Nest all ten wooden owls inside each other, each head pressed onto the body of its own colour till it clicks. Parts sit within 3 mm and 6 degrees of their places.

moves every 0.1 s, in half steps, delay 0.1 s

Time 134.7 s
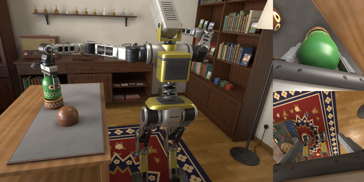C521 R566570629500600500598500519110e636525615 L380597502500600500425500567093e426546558

hold
L502506499e500512500
L503514497
L501518497
L500522500
L500526500
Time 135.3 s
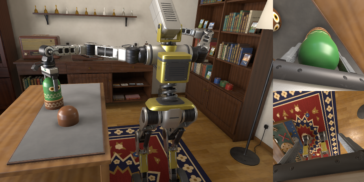C521 R566570630500600500598500519110e636526615 L380600502500600500425500566093e426549558

L500528500
L502528499
L502526499
L501524502
L500524500
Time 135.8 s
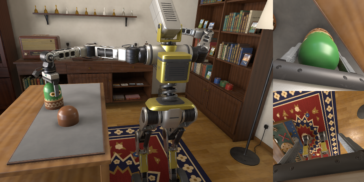C521 R566570629500600500598500519110e636526615 L380608502500600500425500566093e426551558

L500520500
L500514500
hold
L500500500
hold
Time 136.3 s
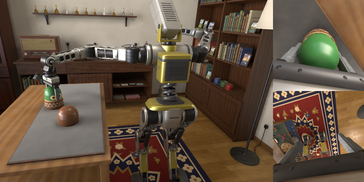C521 R566570629500600500598500519110e636526615 L380612502500600500425500566093e426552558

hold
L500502500500500500511
hold
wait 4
L500480500500500500506
L500456500
